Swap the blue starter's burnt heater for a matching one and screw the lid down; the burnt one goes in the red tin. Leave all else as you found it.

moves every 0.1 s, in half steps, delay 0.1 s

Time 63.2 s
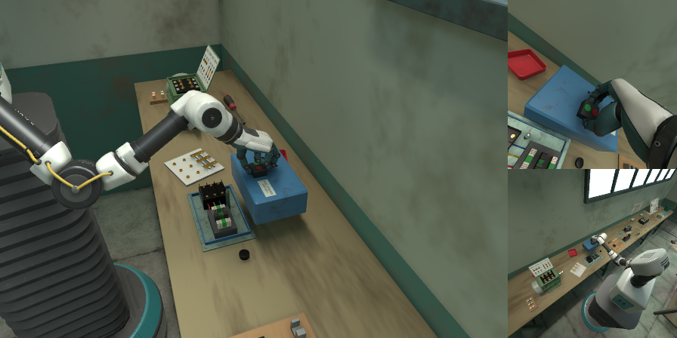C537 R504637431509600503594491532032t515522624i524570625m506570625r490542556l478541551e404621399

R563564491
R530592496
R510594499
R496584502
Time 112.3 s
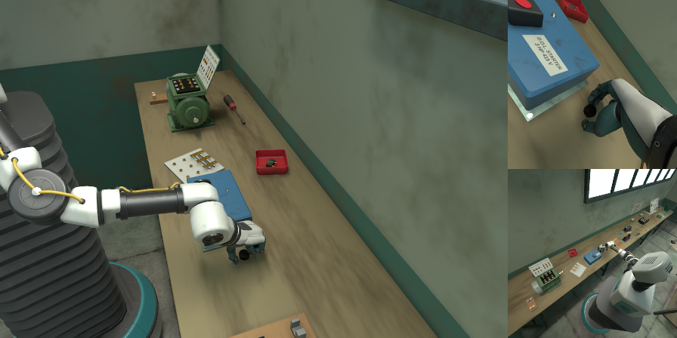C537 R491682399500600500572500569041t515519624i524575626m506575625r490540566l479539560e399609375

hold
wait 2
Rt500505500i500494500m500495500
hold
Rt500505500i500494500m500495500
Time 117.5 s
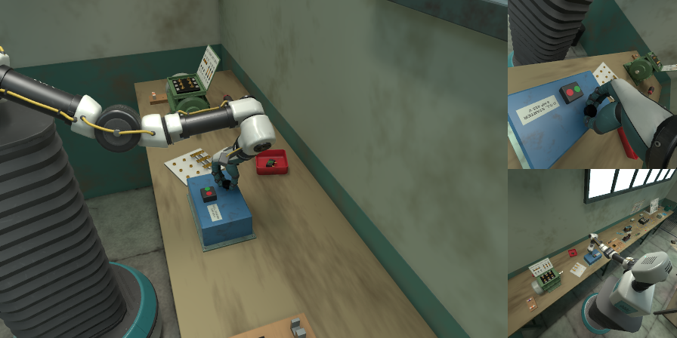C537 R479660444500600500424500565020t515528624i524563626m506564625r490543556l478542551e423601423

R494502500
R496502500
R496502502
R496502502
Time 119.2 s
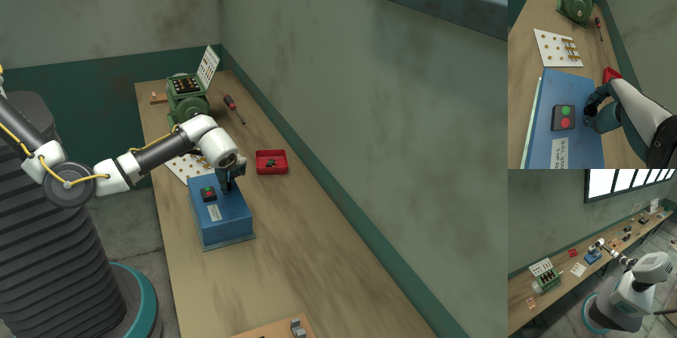C537 R479662445499600500525500597020t516528624i524563626m506564625r490543556l478542551e402617391

R498498500500602498500
R498498500500604500500
R498498500498608500500
R498498500498610500500
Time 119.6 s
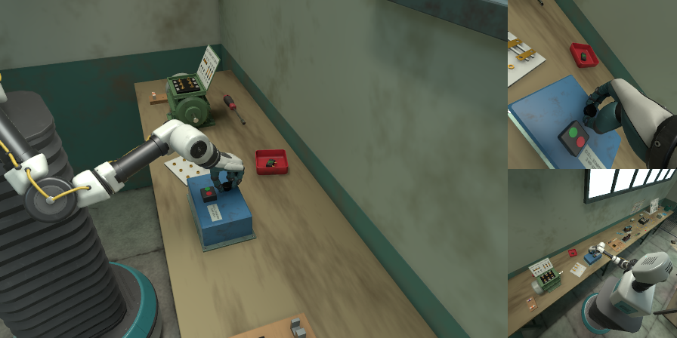C537 R479662445500600501582500558020t516528624i524563626m506564625r490543556l478542551e390626392

R498498500498612500500
R498498500498610500500t501520494i498486495
R498498500498610500500
R498498500498610500500
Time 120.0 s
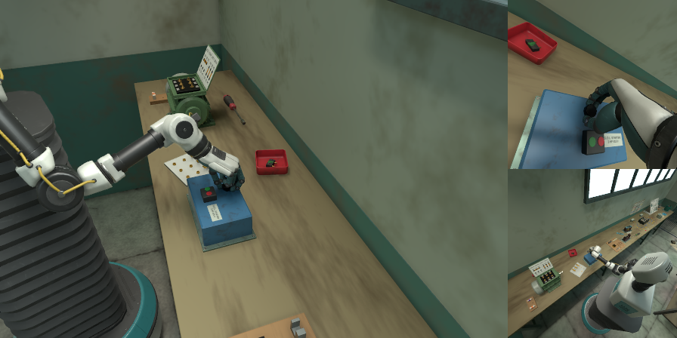C537 R479662444500600501599500486020t516528624i524563626m506564625r490543556l478542551e384633412

R498498500498610500500
R498496500498608502500
R496496500498610502500t501519494i498489496m500492496
R496498500500610500500t501514496i498491497m500494497
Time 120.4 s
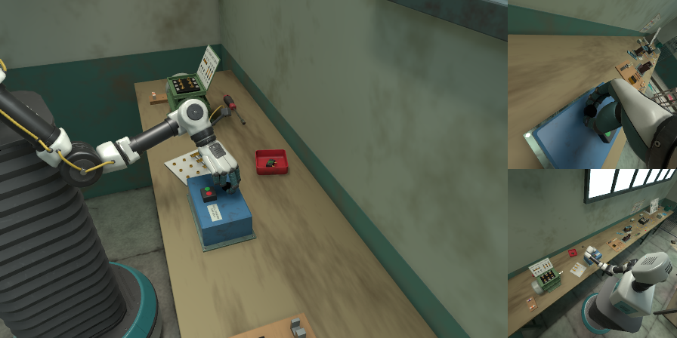C537 R479662444500600500563500422020t515527624i524562626m506564625r490543556l478542551e391629432

R496496502500600500500t501516495i498490496m500493497
R496496502500580500500t502519494i498489496m500492497
R496496500498554500500t503521494i498487496m500490497
R496496500500528500500t503520494m500490496
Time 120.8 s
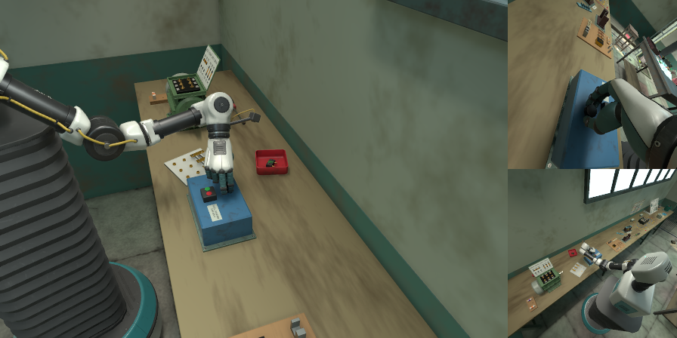C537 R479662444500600500500500400021t514528624i524563625m507564625r490543556l478542551e403618442

Rt503515496i498490497m499492497
Rt503514496m499493497
Rt503516496m499492497
Rt502515496m500493497
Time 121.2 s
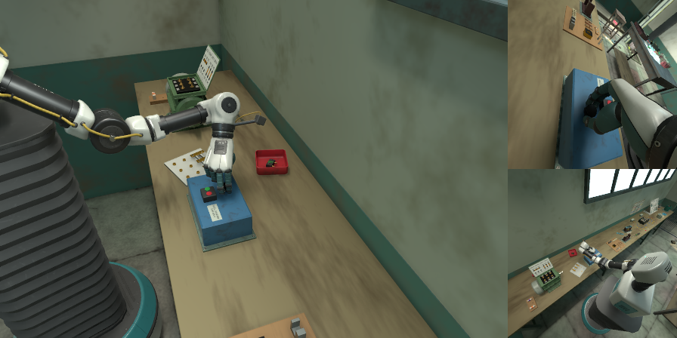C537 R479662444500600500488500401021t515527624i524563626m506564625r490543556l478542551e406615444

R498496502500494500500t501506499i499496499m500497499
R498496502500486500500t500499500i500501500m500501500
R498496502500470500500t500497500i500503500m500503500
R498496502500454498500t500496500i500504500m500505500
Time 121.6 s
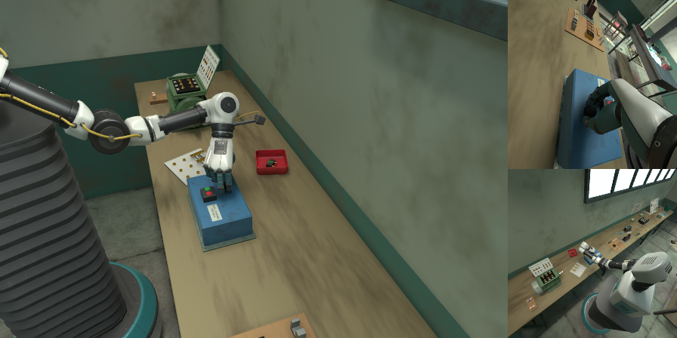C537 R479662444500600500492500400023t515526624i524564626m506565625r490543556l478542551e405616443

R498498500500428498500
R498498500500404500500t500499500m500502500
R496498498500388500500i500503500r500498504l501498502
R496496498500382500500t500501500i500502500r500499504l500499503
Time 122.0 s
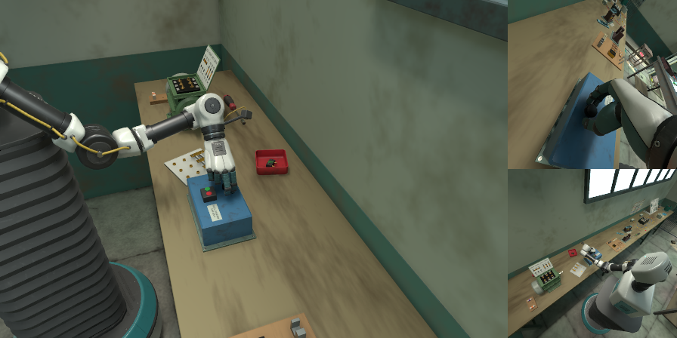C537 R479662445500600500537500407030t515523624i524568626m506569625r490543556l478542551e396625437

R496496500500380500500r500498507l500498506
R498496500500382498500
R500496500500382498500r500500503l500500503
R498496500500380500500r500500502l501500502
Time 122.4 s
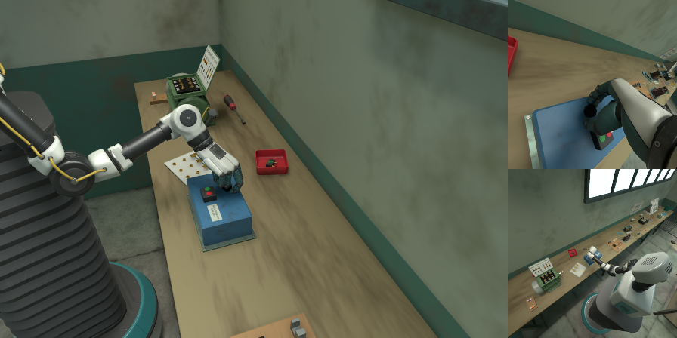C537 R479662444500600500593500463030t515524624i524570626m506569625r490540563l478539557e385633420

R498496502502382500500r500500502
R498498502502386500500
R498496500502392500500l500500501
R500496500502396502500
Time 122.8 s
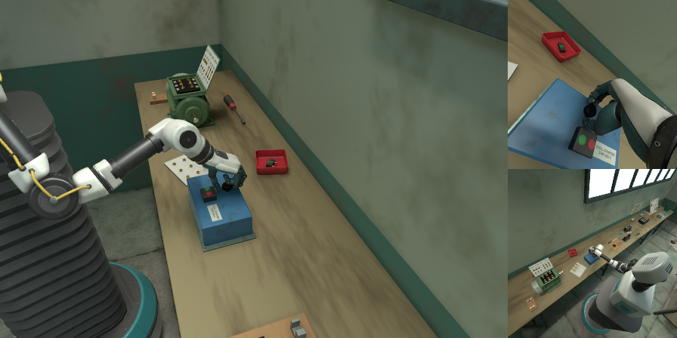C537 R479662444500600499591500541030t515524624i524570626m506569625r490540565l479539559e387629397

R500496500502398502500
R500496500502402502500
R500496500500400502500
R500496500500400502500
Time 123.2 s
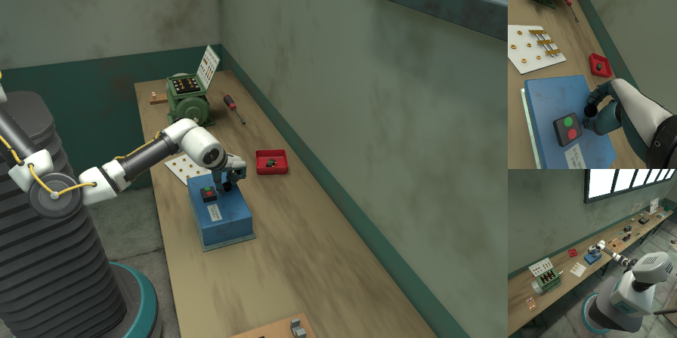C537 R479662444500600499542500591030t515524624i524570626m506569625r490540566l479539559e398619389

R500496502500394500500
R500496502502396500500
R498496502502400500500
R496494502500410502500
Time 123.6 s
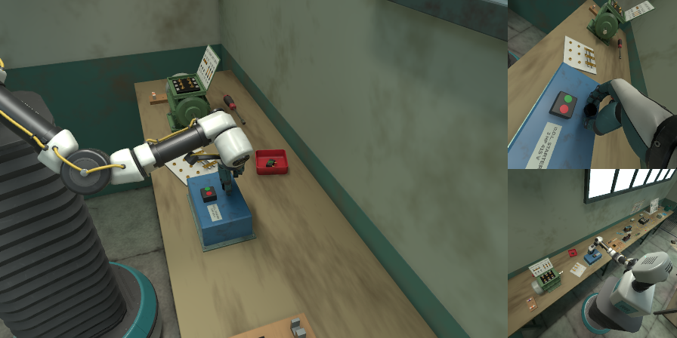C537 R479663444501600500473500596030t515524624i524570626m506569625r490540566l479539559e412613404

R496494502498422502500
R494494502498442500500
R494494500498468500500
R494496496498488500500
